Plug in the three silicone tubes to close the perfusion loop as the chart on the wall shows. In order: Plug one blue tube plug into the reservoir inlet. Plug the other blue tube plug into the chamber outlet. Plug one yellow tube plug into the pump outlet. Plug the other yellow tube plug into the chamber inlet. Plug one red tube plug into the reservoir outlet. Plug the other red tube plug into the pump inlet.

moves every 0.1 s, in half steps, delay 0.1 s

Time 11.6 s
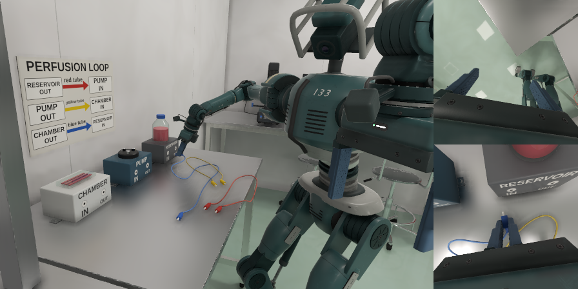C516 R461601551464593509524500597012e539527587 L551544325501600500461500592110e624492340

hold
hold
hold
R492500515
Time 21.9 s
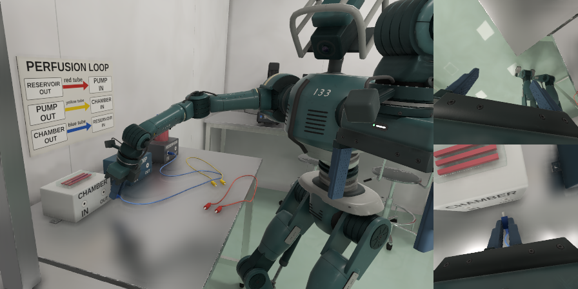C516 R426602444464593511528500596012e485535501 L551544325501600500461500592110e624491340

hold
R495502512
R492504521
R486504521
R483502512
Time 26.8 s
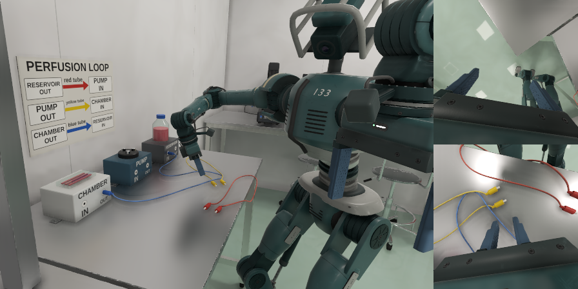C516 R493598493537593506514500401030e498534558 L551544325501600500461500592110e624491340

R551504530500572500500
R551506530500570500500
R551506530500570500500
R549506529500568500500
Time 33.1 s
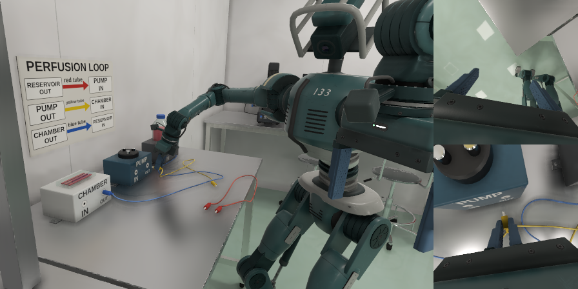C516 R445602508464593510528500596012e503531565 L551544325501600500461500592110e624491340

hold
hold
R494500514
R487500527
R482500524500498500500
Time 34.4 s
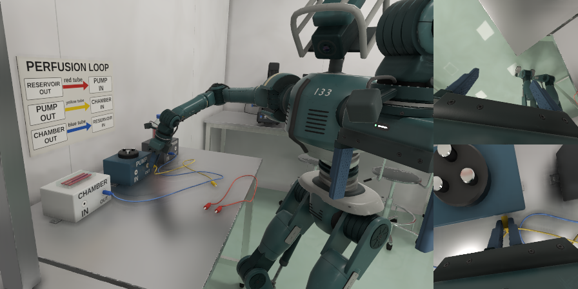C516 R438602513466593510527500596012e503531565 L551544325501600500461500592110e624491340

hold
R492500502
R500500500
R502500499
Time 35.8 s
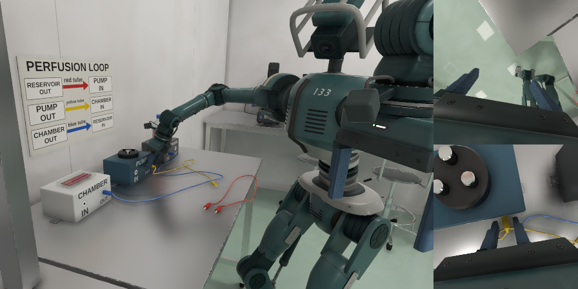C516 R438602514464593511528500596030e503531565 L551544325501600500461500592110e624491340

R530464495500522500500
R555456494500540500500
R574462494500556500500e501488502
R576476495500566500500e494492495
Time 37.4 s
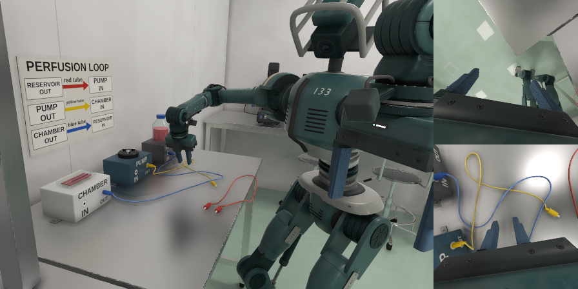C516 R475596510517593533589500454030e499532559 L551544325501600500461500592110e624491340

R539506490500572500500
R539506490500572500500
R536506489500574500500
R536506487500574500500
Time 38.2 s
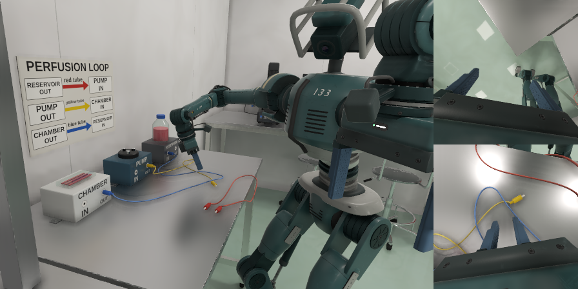C516 R489598505537593504512500401030e506533567 L551544325501600500461500592110e624491340

R531506486500572500500
R531506486500574500500
R530506489500574500500
R530506489500572500500
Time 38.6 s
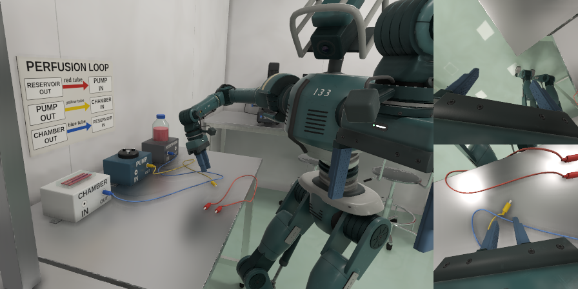C516 R496599502534593485460500408030e514532574 L551544325501600500461500592110e624491340

R526506490500564500500
R520504492500550500500
R511502495500532500500
R506502498500514500500
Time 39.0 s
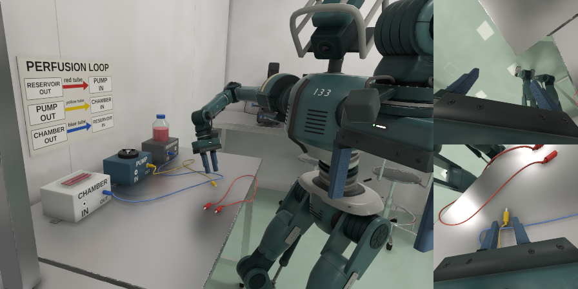C516 R501600500524593472424500435030e522529580 L551544325501600500461500592110e624491340

hold
R500500500
hold
R499508498
R503526495
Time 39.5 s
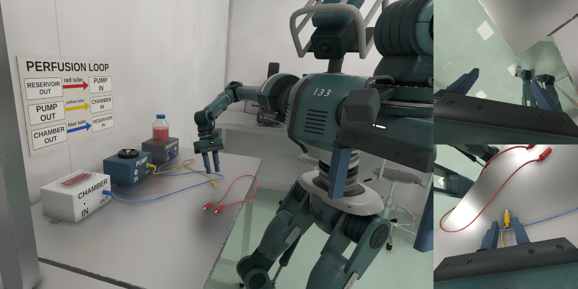C516 R502601500523593470420500440030e523529581 L551544325501600500461500592110e624491340

R504542492
R502546493500502500500
R501538497
R502528499
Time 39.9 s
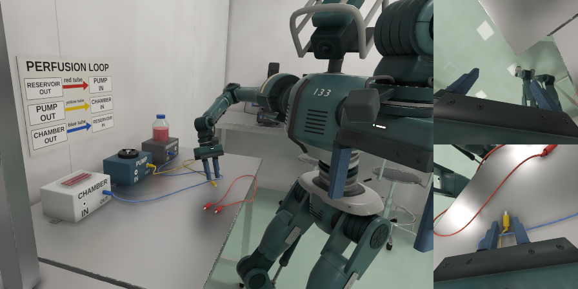C516 R502609499523593470420500440030e521531579 L551544325501600500461500592110e624491340

R502518499
hold
hold
hold
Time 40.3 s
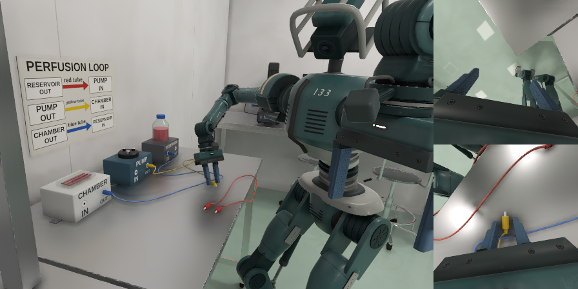C516 R503612499522593470420500440030e520532579 L551544325501600500461500592110e624491340

R498500501500500500470
hold
hold
hold
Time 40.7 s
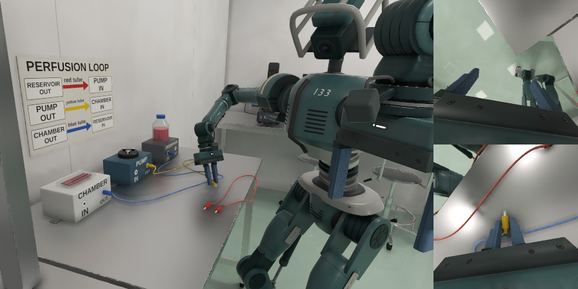C516 R503612499523593470420500440015e520532579 L551544325501600500461500592110e624491340

hold
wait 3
R502484499500492500500
R499468498499484498500
R491458490501468497500
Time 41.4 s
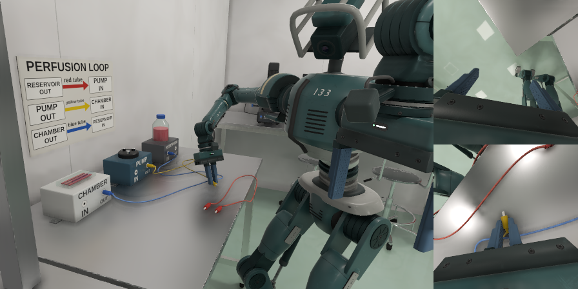C516 R503611499523593470421500439012e520532579 L551544325501600500461500592110e624491340

R481458479503452497500e449504465
R469466468505440496500e425510441
R458474461508434498500e416518425
R455480457508430498500e417520415
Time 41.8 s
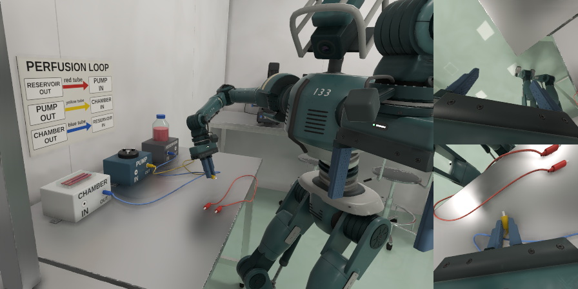C516 R499602495532593481443503418012e511532572 L551544325501600500461500592110e624491340

R453480456506430498500
R453480458506430500500
R453480458506430500500
R451480457507428502500
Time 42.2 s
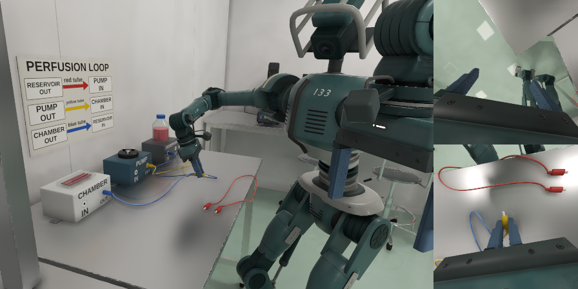C516 R490598486538593503490507401012e496536554 L551544325501600500461500592110e624491340

R448482455507428502500
R447488456508430504500
R447494456506430505500e473484412
R447498456504430505500e478470417
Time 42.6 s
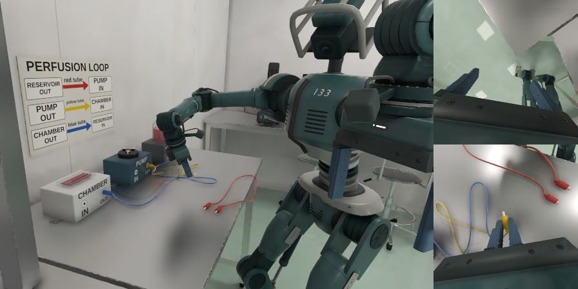C516 R480595477529592526540512409012e487535534 L551544325501600500461500592110e624491340

R444500455504428505500e485468423
R443502453504428505500
R443502451504428505500
R442502449502430506500
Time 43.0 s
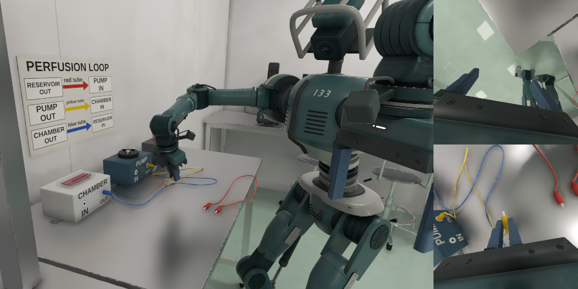C516 R468595467509592539579517441012e483530517 L551544325501600500461500592110e624492340

R442502449502430508500
R444502448500428508500
R445502446500428506500
R445502444500428506500
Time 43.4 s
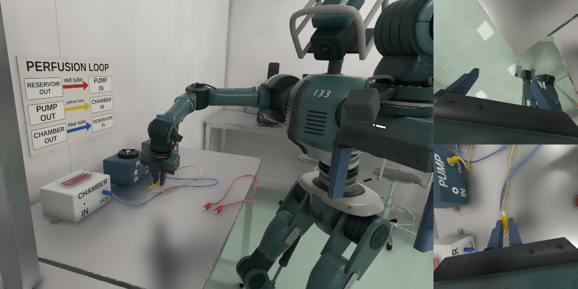C516 R457595456485591539597522487012e483528507 L551544325501600500461500592110e624492340

R444502442498428507500
R444502442497428505500
R447504443497430505500
R448504441495430506500
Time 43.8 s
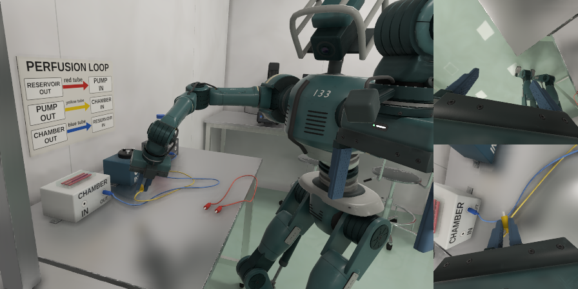C516 R444596443463590522587526541012e484527501 L551544325501600500461500592110e624492340

R450504440495428506500
R451504442495430504500
R449508445494434502500
R442516455494444502500
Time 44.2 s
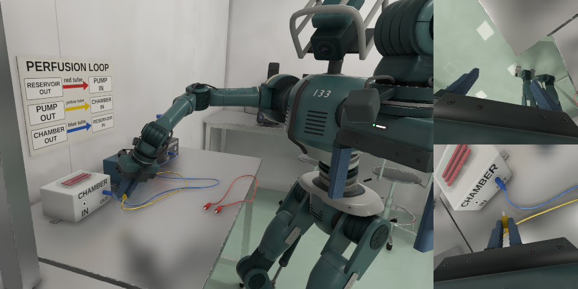C516 R435596432454589502561530574012e484528500 L551544325501600500461500592110e624492340

R439522466494454502500
R447522479496466501500
R462518485496476501500
R479510492
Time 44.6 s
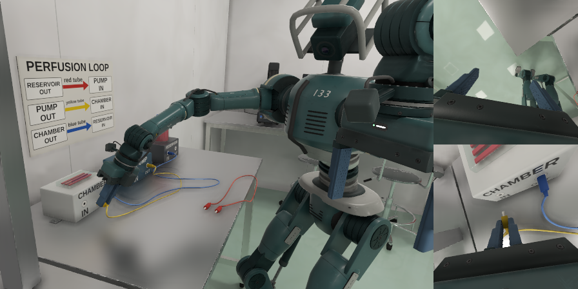C516 R423600424456588483532533589012e485534497 L551544325501600500461500592110e624492340

R493506498498496501500
hold
hold
hold
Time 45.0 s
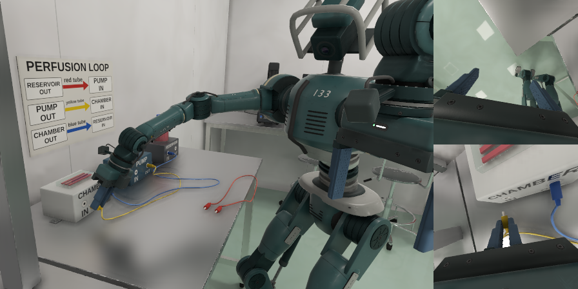C516 R420601423456588480527534590012e486535496 L551544325501600500461500592110e624492340

hold
R495504512499498498500
R488508523499496498500
R484506522
R481502512500498500500
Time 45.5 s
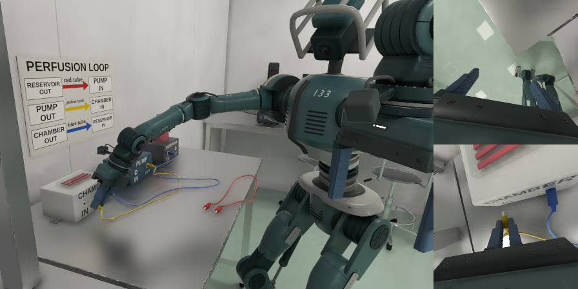C516 R419602426457588479525534590012e485536497 L551544325501600500461500592110e624492340

R481500506
R483502505
R481500506
R481500506
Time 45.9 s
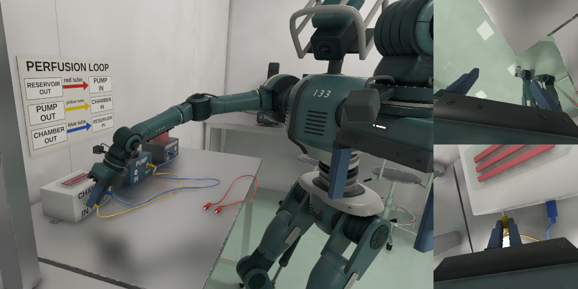C516 R415603428458588478525534591012e486537496 L551544325501600500461500592110e624492340

R478498505
R475498506
R476500505
R480500504
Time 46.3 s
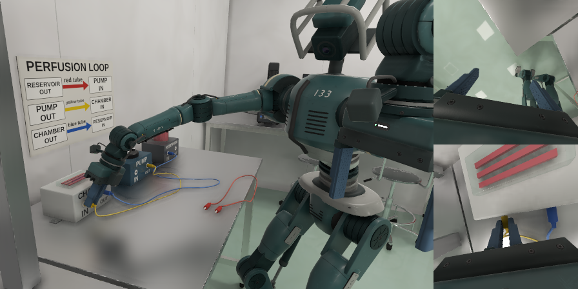C516 R413602428459589478526534591012e486538493 L551544325501600500461500592110e624492340

R494500500
R502500499
hold
hold
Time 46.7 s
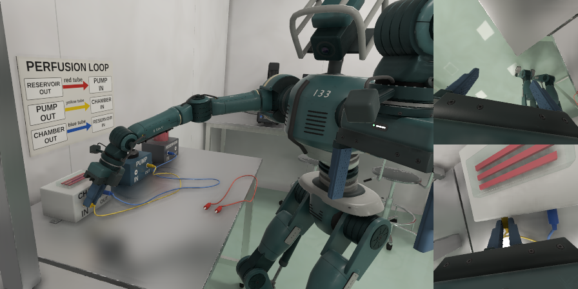C516 R413603428458588478525534590012e486538495 L551544325501600500461500592110e624492340

hold
hold
R504498499
hold
hold
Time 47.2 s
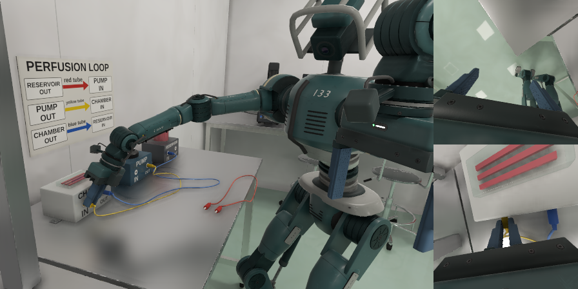C516 R413603428457588478525534590012e486538495 L551544325501600500461500592110e624492340

hold
R504498499500500500518
hold
R502498499
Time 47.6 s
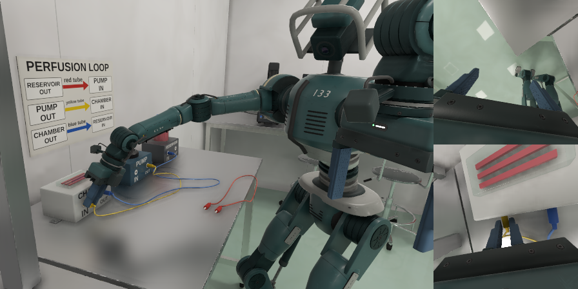C516 R413603428457588478525534591020e486537495 L551544325501600500461500592110e624492340

hold
hold
hold
R504492499502498499500
R511478496502492499500
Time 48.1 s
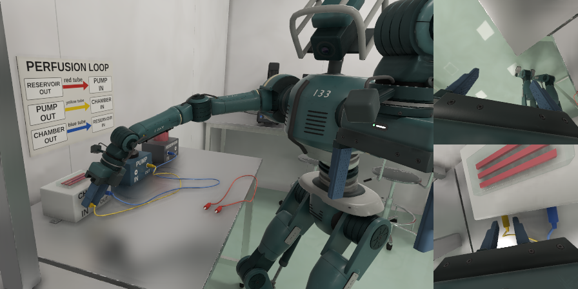C516 R413602428457588478525534591030e486537495 L551544325501600500461500592110e624492340

R526466502504484499500
R545464515506476498500
R561468529508470498500
R571478541510466497500
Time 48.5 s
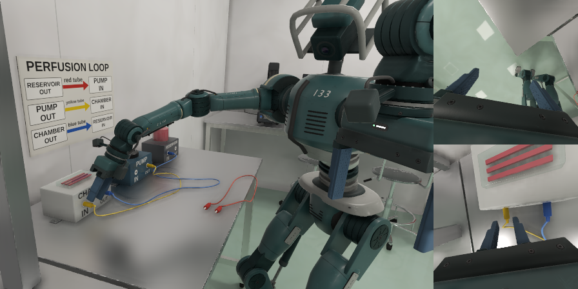C516 R419596429460589477515532594030e484533502 L551544325501600500461500592110e624492340

R578488543510464497500
R579498540510462499500
R581504531508462500500
R581508525508464500500
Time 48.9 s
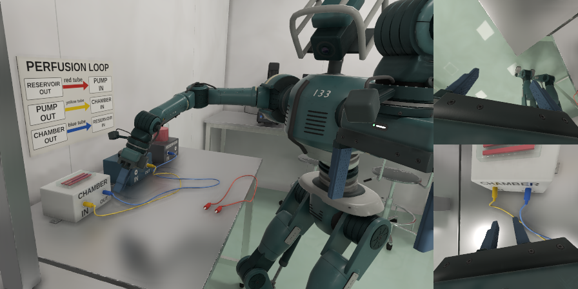C516 R436593438467590473488525596030e484528523 L551544325501600500461500592110e624492340

R582510521509464501500
R581510519509464501500
R581510519509464501500
R580512521509464503500
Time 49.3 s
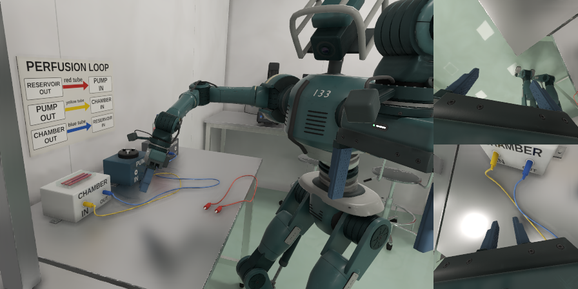C516 R452595443473591470463519591030e485527532 L551544325501600500461500592110e624492340

R580512521509464503500
R579510519508464504500
R581510519508464504500
R581510519506464505500e508492525
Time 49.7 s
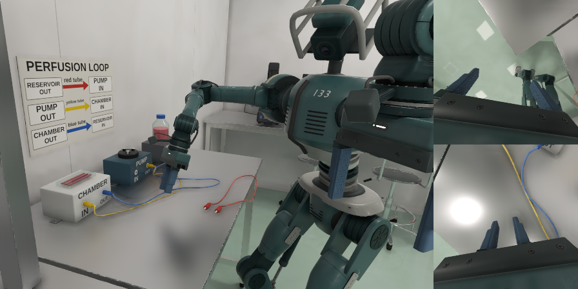C516 R467597447477592469443512581030e487527536 L551544325501600500461500592110e624492340

R579510519506464505500
R577508520506464506500
R579510519506464506500
R579508517504464507500
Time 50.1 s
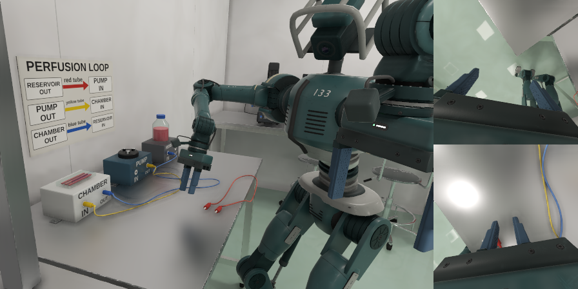C516 R483599451481593468424506564030e488526541 L551544325501600500461500592110e624492340

R570508516504468505500
R557506514504476505500
R536506510501484504500
hold
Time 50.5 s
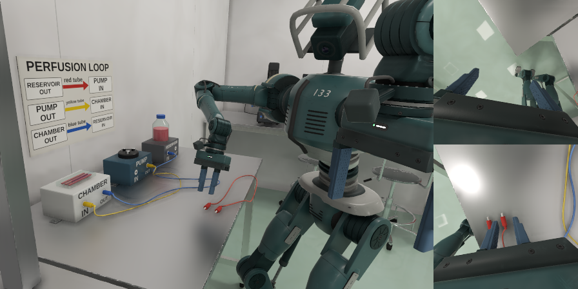C516 R498600454483593466411500546030e489527543 L551544325501600500461500592110e624492340

hold
hold
hold
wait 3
R496518495
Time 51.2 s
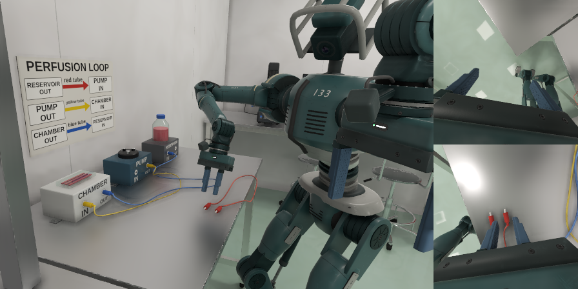C516 R499600455484593466410500543030e490528544 L551544325501600500461500592110e624492340

R493536492
R493546492
R496542493
R499534496
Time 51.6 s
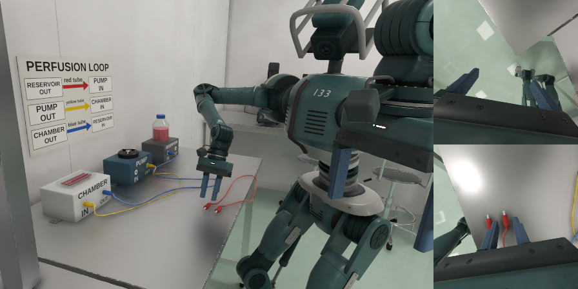C516 R498606454484593466410500543030e489531542 L551544325501600500461500592110e624492340

R500524500
R500514500
R500504500
hold
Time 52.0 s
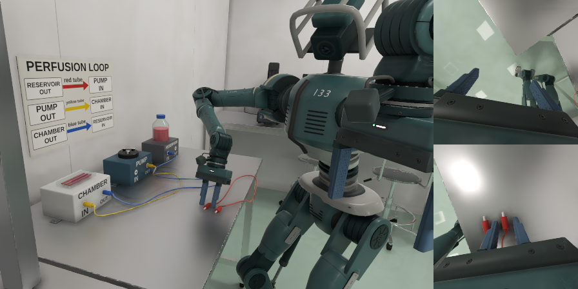C516 R498612453484593466410500543030e489534540 L551544325501600500461500592110e624492340

R500498500500500500470
hold
R500500500
hold
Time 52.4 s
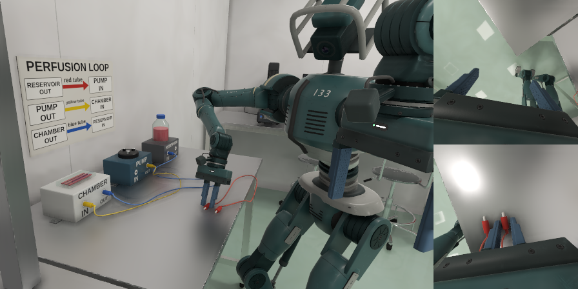C516 R498612453484593466410500543014e489534540 L551544325501600500461500592110e624492340

hold
hold
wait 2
R498486501500508500500
R497470505500514500500e500482500
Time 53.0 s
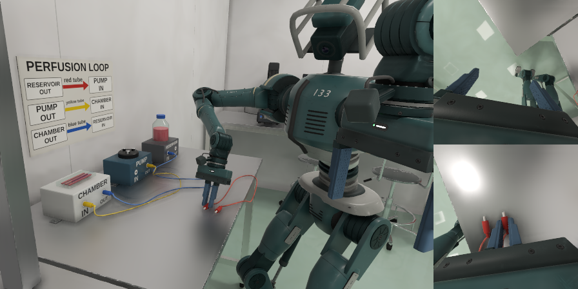C516 R498612453484593466410500543012e489534540 L551544325501600500461500592110e624492340

R493456525500522500500
R486454550500528500500
R479460580500532500500
R476468598500532500500
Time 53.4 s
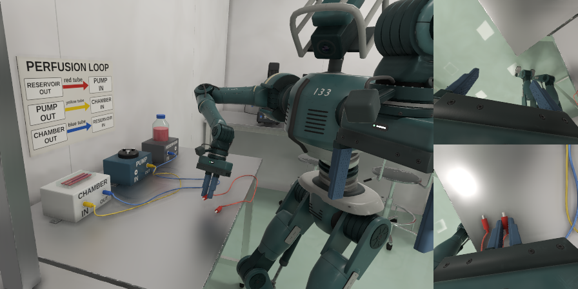C516 R496603460478592469418500558012e493529550 L551544325501600500461500592110e624491340

R474472606500530500500
R475474608502530499500
R476476610502532499500
R474480611500532500500
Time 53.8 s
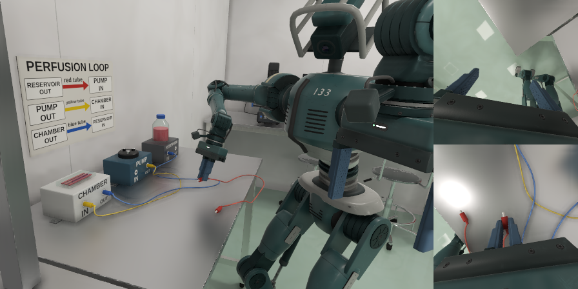C516 R491598480473593474431500572012e505527567 L551544325501600500461500592110e624491340

R474490611500532500500
R474498611500532500500
R474504613502532499500
R474504613502532499500e601508536
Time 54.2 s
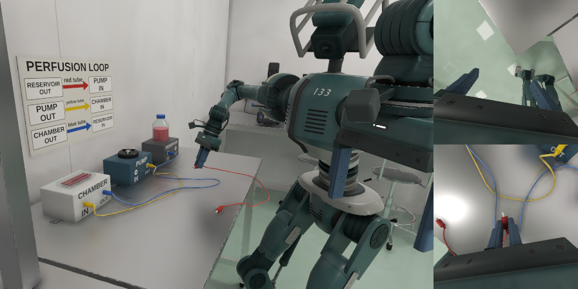C516 R486595503468593480450501586012e528527583 L551544325501600500461500592110e624491340

R474506613502532499500
R474504613500532500500
R475506615500534500500
R475504615500534500500e561506506
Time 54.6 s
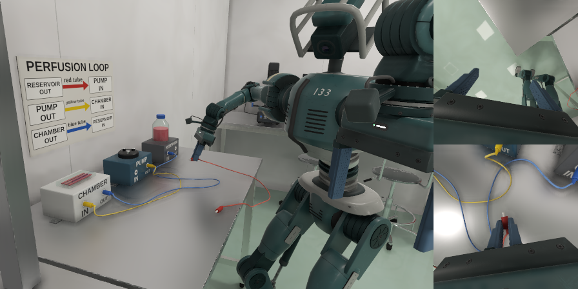C516 R480596526464593489471500596012e547528589 L551544325501600500461500592110e624491340

R474504613502532499500e547508504
R474504613502532499500e539508503
R473506609502532499500
R471508603501534502500
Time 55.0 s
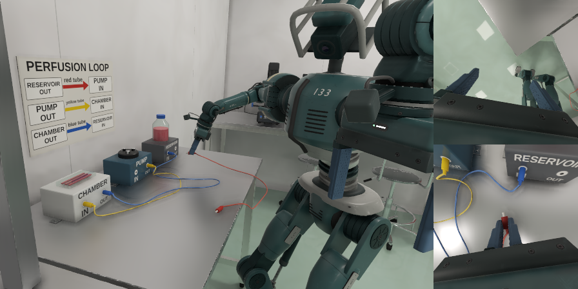C516 R475597550463593497494500600012e558529590 L551544325501600500461500592110e624491340

R467518588501534502500
R461524571502534499500e470502499
R463522549502528499500e466506498
R473516534502522499500
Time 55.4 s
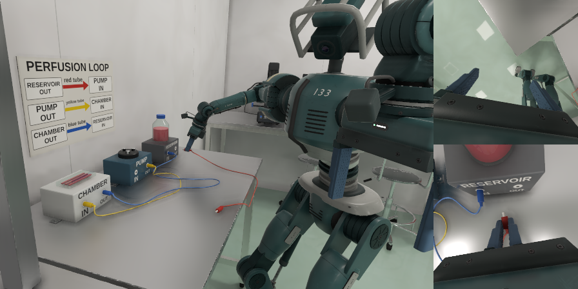C516 R468600569464593506518500598012e556529590 L551544325501600500461500592110e624491340

R486508517
R495502506500504500500
hold
hold
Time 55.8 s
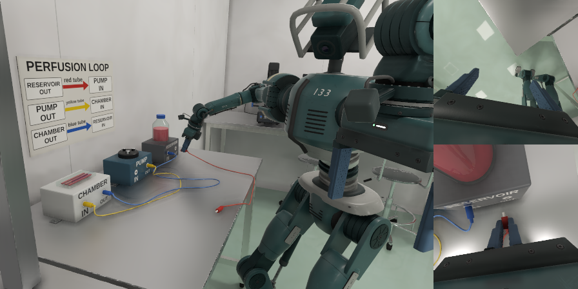C516 R464602573465593510528500596012e552529590 L551544325501600500461500592110e624491340

hold
R494498514
R488498529499498498500
R481498527
R479498515499500498500
